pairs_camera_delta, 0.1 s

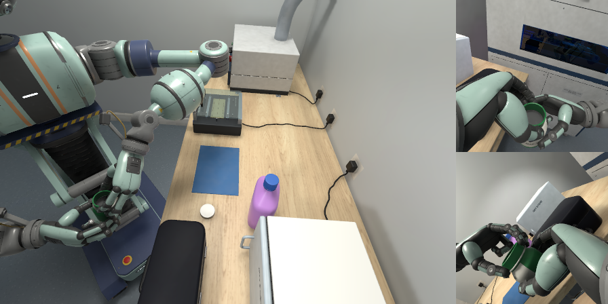R -315 146 538, 60 -49 63, 78 53 -33, 53, tips 14 12 125, 23 80 125, 6 80 125, -10 40 59. L -307 119 510, -68 68 29, -44 -68 58, 41, tips 14 -17 124, 23 -71 125, 6 -75 126, -10 -43 56. Camera 697, 5 -67 -74

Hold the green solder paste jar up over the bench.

R: position x=+0 y=-1 z=+0 rotation rx=+0.0 ry=+0.1 rz=+0.0 grip=-15 thumb thumb_x=+5 thumb_y=+47 thumb_z=-15 index index_x=-2 index_y=-25 index_z=-6 middle middle_x=-1 middle_y=-23 middle_z=-7 ring ring_x=+0 ring_y=+1 ring_z=-2 | L: position x=+1 y=-2 z=-1 rotation rx=+0.0 ry=+0.0 rz=-0.1 grip=-1 thumb thumb_x=+1 thumb_y=-1 thumb_z=+0 index index_x=+0 index_y=+0 index_z=+0 middle middle_x=+0 middle_y=-1 middle_z=+0 ring ring_x=+0 ring_y=+0 ring_z=+0
